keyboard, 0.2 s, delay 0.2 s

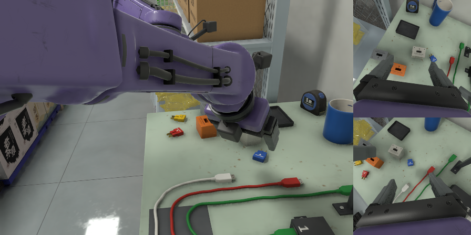R 122 306 460, 35 80 49, 82 0 -58, 86. L 85 294 645, 59 79 18, 29 0 -96, 94. Camera 439, -3 49 87, 100 6 0

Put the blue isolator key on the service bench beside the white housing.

R> z7
